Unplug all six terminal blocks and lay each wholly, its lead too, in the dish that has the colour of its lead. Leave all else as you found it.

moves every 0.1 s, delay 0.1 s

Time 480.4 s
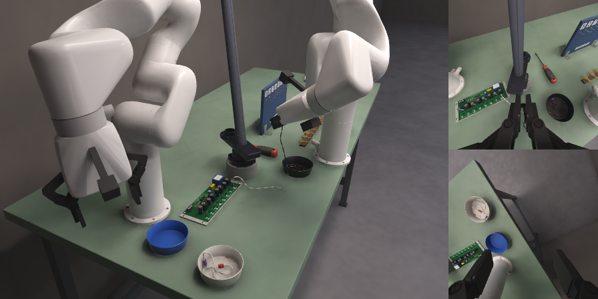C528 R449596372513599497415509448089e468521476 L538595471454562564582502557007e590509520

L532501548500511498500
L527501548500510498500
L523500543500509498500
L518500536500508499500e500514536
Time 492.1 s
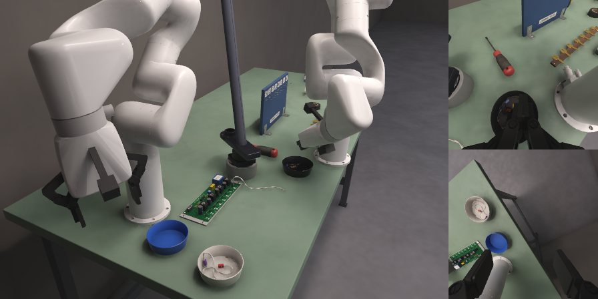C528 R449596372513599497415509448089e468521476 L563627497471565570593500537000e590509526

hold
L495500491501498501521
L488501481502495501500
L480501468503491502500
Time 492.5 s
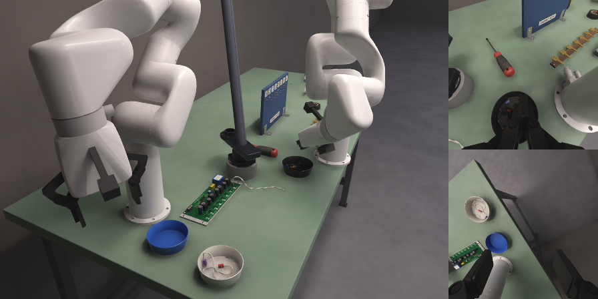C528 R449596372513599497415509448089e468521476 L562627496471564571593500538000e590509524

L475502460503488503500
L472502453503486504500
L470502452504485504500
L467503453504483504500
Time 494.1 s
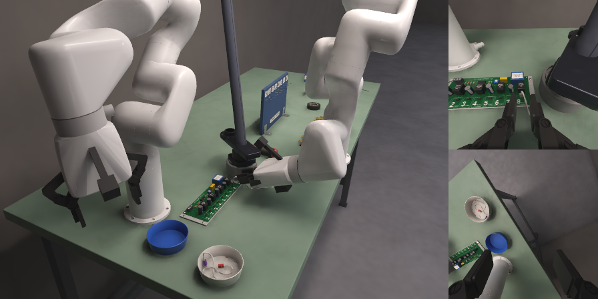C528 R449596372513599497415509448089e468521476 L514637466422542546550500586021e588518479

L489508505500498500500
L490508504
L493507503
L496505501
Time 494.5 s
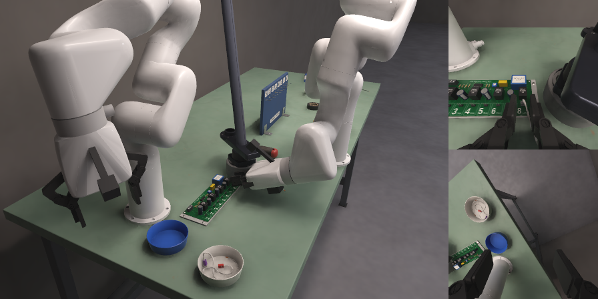C528 R449596372513599497415509448089e468521476 L509641468420542543548500588021e586520476

hold
hold
hold
L499500500
L498500500500500500479
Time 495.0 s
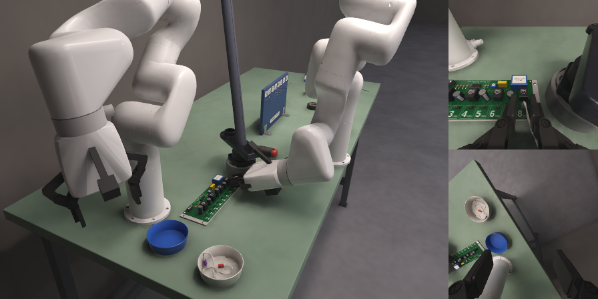C528 R449596372513599497415509448089e468521476 L508642468420542543548500588021e586521475

hold
hold
hold
hold
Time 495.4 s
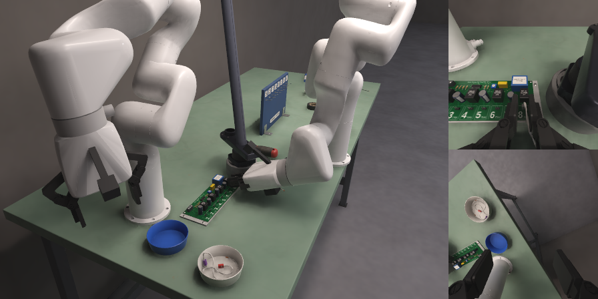C528 R449596372513599497415509448089e468521476 L507642468420542543548500588013e586521474

hold
hold
hold
L499499499
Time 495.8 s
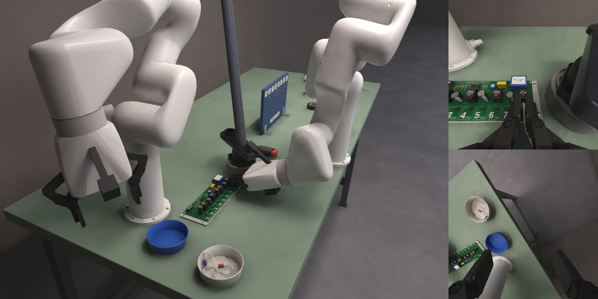C528 R449596372513599497415509448089e468521476 L507642468420542544548500588007e586521475

L499497499
L499494499
L500491499
L500489499
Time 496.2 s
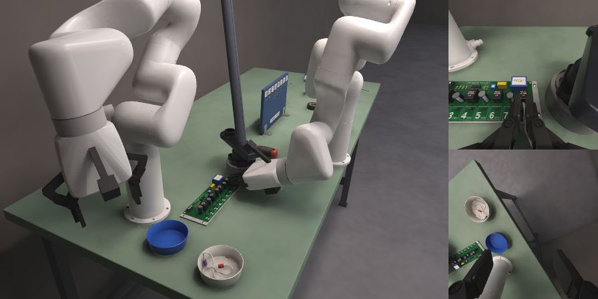C528 R449596372513599497415509448089e468521476 L507641468420542543548500588007e586520475

L501489497500500500500
L501489495
L502485489
L502480484500500500500
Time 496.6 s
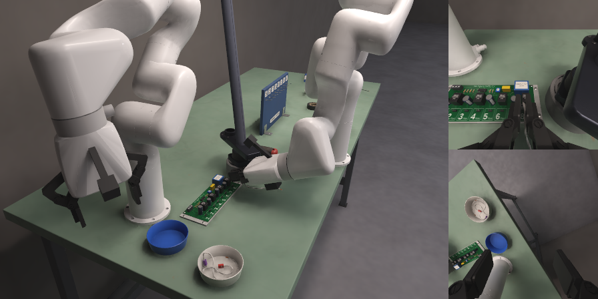C528 R449596372513599497415509448089e468521476 L507636467420542543547500588007e586518480

L501471481500498500500
L497463481500497499500
L494454479500495499500
L492449478500494499500
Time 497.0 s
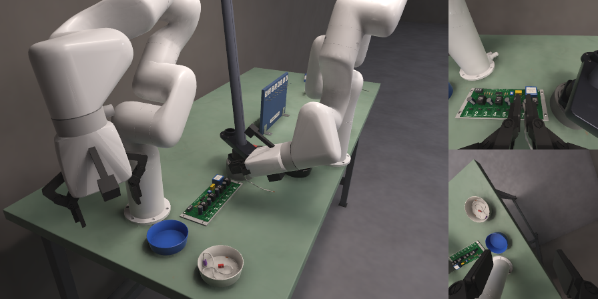C528 R449596372513599497415509448089e468521476 L507624459419543540544500590007e588513489

L492448476500494499500
L491450473499494498500
L490457464499493498500
L489466456500491498500
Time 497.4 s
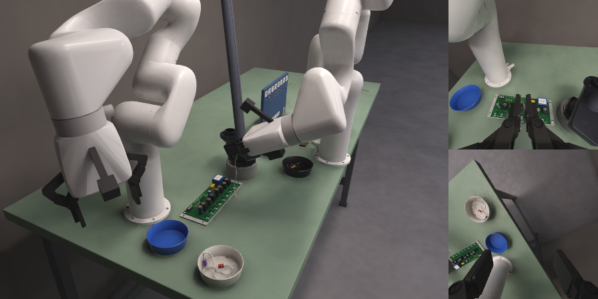C528 R449596372513599497415509448089e468521476 L504604449417546532536500593007e588509504

L488478449500490498500
L488488445499489497500
L488496443499489497500
L488498442499489497500
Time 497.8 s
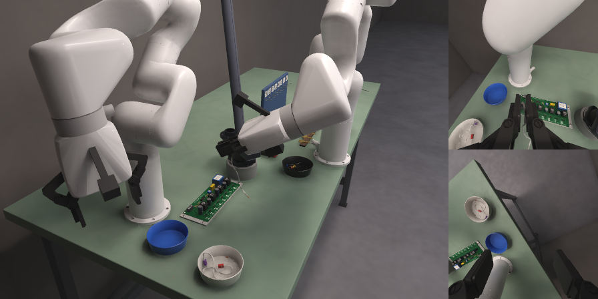C528 R449596372513599497415509448089e468521476 L499596428415549521523499597007e588510500

L488500442499490498500
L488501442498490498500
L489502445499490497500
L490501450499491497500
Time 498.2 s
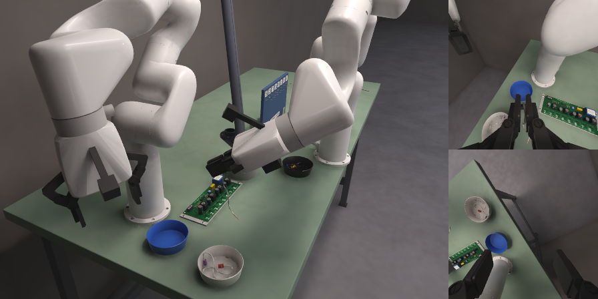C528 R449596372512599497415509448089e468521476 L494595405415552509510499599007e588515485

L492501459499492498500
L494501467499494499500
L495501477499496499500
L496501485499497499500
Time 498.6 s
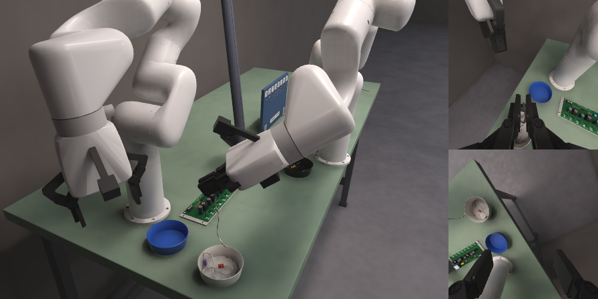C528 R449596372512599497415509448089e468521476 L491595389416554501501499600007e586520476

L498501493
hold
hold
hold
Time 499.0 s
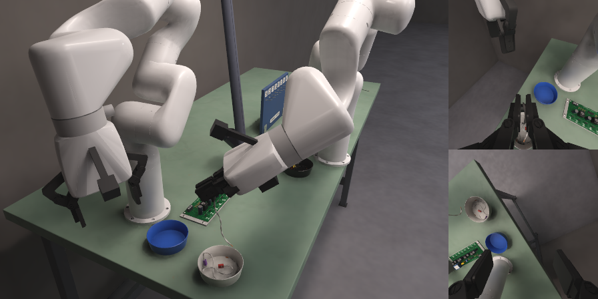C528 R449596372513599497415509448089e468521476 L490596387416555499499500600007e585522473

hold
hold
hold
hold
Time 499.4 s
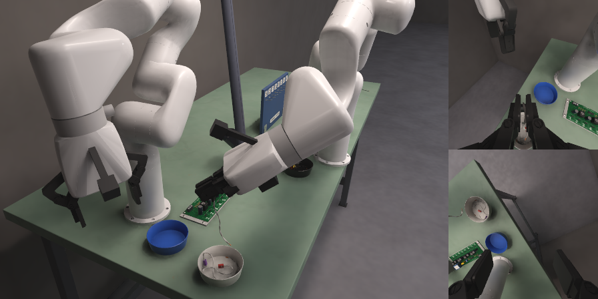C528 R449596372513599497415509448089e468521476 L490596387416555499499500600007e585522473

hold
hold
hold
hold
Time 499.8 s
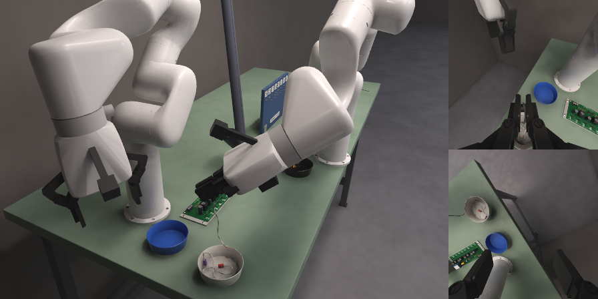C528 R449596372513599497415509448089e468521476 L490596387416555499499500600007e585522473

hold
hold
hold
hold
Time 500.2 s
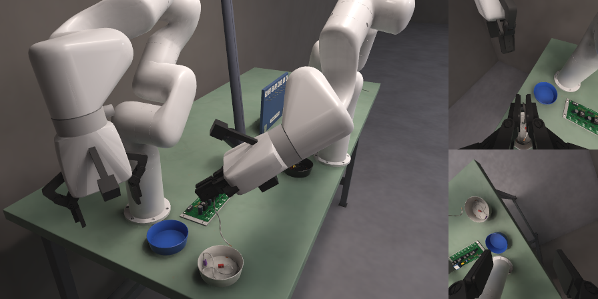C528 R449596372513599497415509448089e468521476 L490596387416555499499500600007e585522473

hold
hold
hold
hold
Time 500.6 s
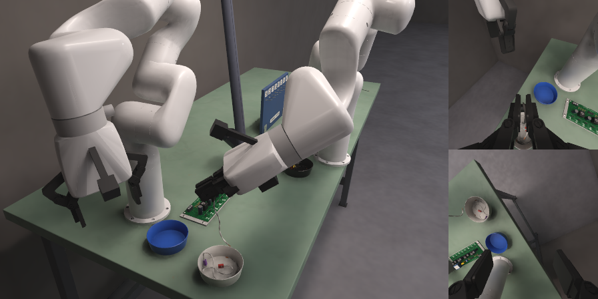C528 R449596372513599497415509448089e468521476 L490596387416555499499500600007e585522473

hold
hold
hold
L500501499
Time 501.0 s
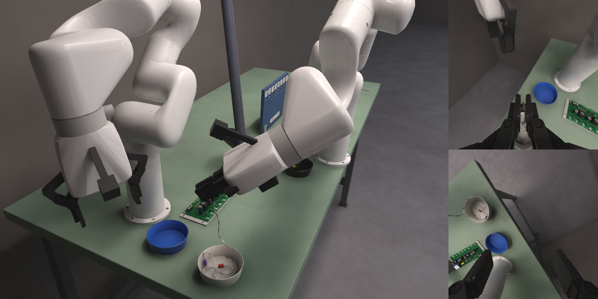C528 R449596372513599497415509448089e468521476 L490596387416555499499500600007e585522473

L498507497
L497515495
L495523493
L495527492
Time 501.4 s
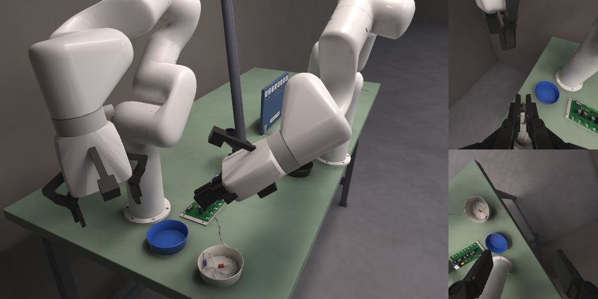C528 R449596372513599497415509448089e468521476 L489600385416555499499500600007e584523472

L497530495
L500530498
L504528499
L506527499
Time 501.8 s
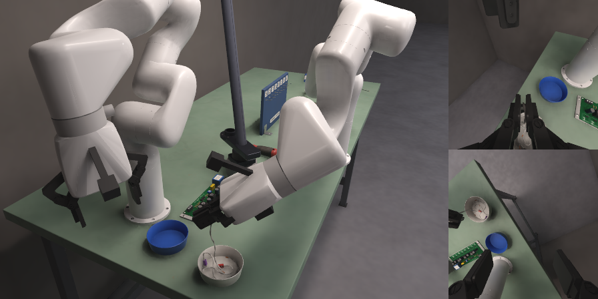C528 R449596372513599497415509448089e468521476 L488611384416555499499500600007e583528465

L508527499e499508492
L509526500
L508526500
L510526499
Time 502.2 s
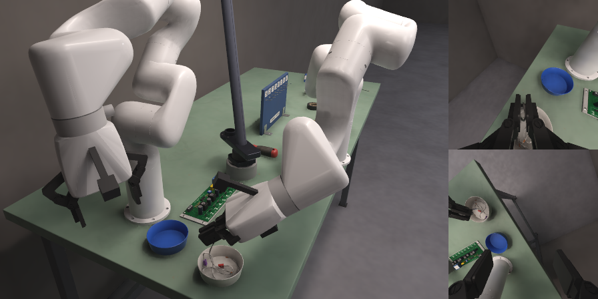C528 R449596372513599497415509448089e468521476 L491622384416555499499500600007e583532462

L509526499
L508525500
L505526500
L504525499
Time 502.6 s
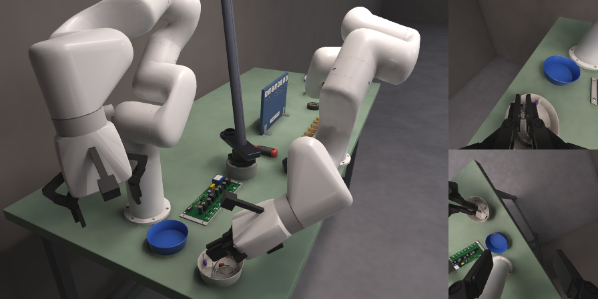C528 R449596372513599497415509448089e468521476 L495632383416555499499500600007e584536458

L502522500
L501517500
L500510500
hold
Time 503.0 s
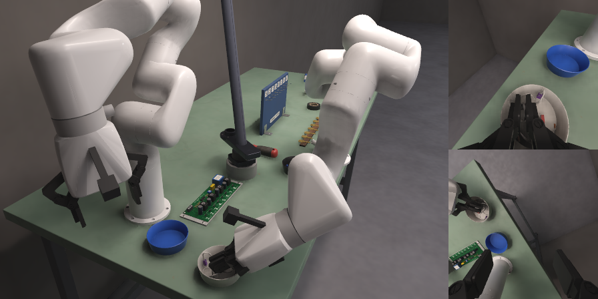C528 R449596372513599497415509448089e468521476 L496640383416554499499500600007e584541454

hold
hold
hold
hold
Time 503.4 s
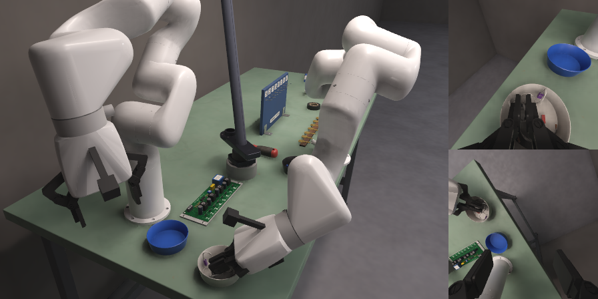C528 R449596372513599497415509448089e468521476 L495641383416555499499500600007e584541454

L500500500500500500510
L500500500500500500508
hold
hold
L500495500
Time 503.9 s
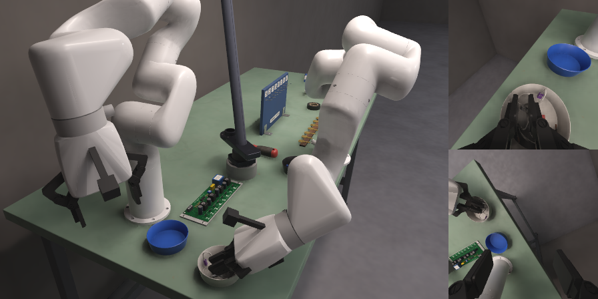C528 R449596372513599497415509448089e468521476 L495641383416555499499500600016e584541454

L500487500
L500477499
L500471500
L500471500
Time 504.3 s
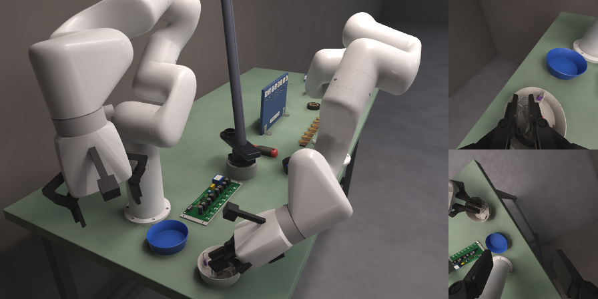C528 R449596372513599497415509448089e468521476 L495636383416555499499500600016e585539456

L500476500
L500487501
hold
L500498500
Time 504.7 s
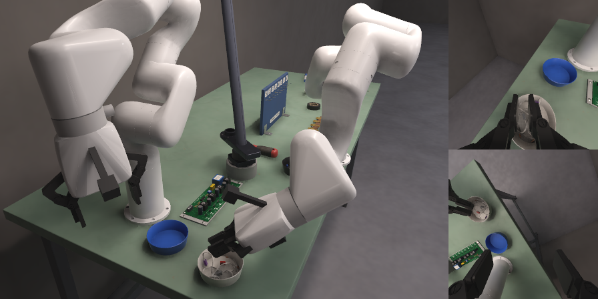C528 R449596372513599497415509448089e468521476 L495627383416555499499500600016e585534460

hold
hold
L495504506500500500484
L489508513
L483512521
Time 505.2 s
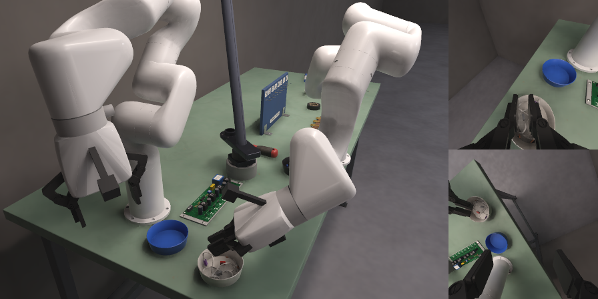C528 R449596372513599497415509448089e468521476 L495627384416555499499500600015e585533460

L483512521
L489516516
L495517509e495505496
L503518504
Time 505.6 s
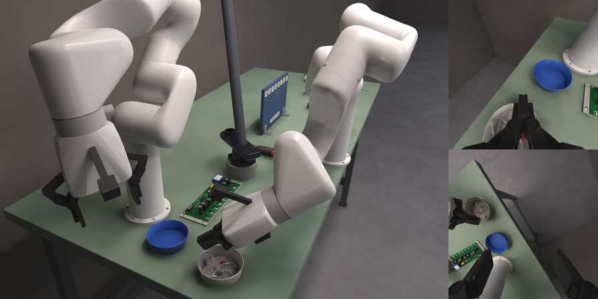C528 R449596372513599497415509448089e468521476 L489633392416555499499500600000e583534459

L508516501
L511514501
L513512500
L512510500
